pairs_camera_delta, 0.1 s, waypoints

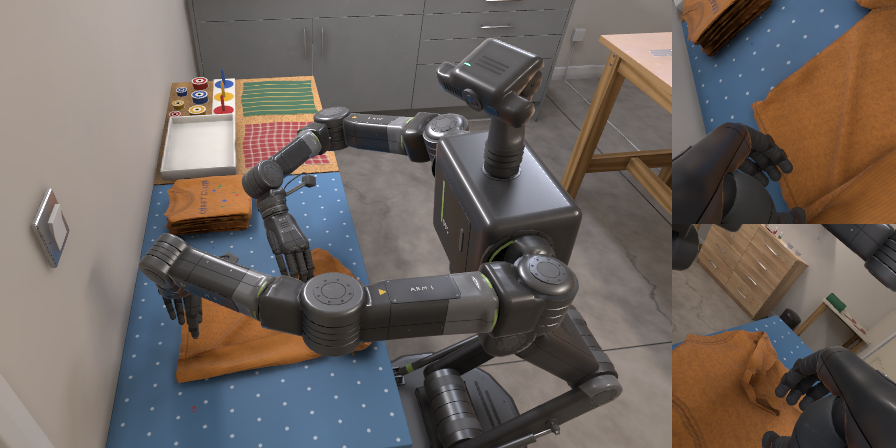R -78 108 1140, 11 89 45, 46 36 -81, 35, tips 15 22 124, 21 72 125, 4 72 125, -12 73 122, -27 75 110. L -282 202 1038, 5 92 38, 23 36 -91, 35, tips 15 -22 124, 21 -72 125, 4 -73 125, -13 -73 122, -28 -75 109. Base. Camera 1714, 2 -75 -66

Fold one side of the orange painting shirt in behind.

R: position x=-19 y=-29 z=+4 rotation rx=+4.8 ry=+5.5 rz=+7.8 grip=+4 thumb thumb_x=+0 thumb_y=-2 thumb_z=+0 index index_x=+0 index_y=+1 index_z=+0 middle middle_x=+0 middle_y=+3 middle_z=+0 ring ring_x=+0 ring_y=+1 ring_z=+0 little little_x=+0 little_y=+1 little_z=+0 | L: position x=+12 y=-13 z=-7 rotation rx=+7.5 ry=-3.8 rz=-1.0 grip=+2 thumb thumb_x=+0 thumb_y=+2 thumb_z=+0 index index_x=+0 index_y=-1 index_z=+0 middle middle_x=+0 middle_y=-1 middle_z=+0 ring ring_x=+0 ring_y=-1 ring_z=+0 little little_x=+0 little_y=-1 little_z=+0 | base forward=+0 left=+0 turn_left=+0.0
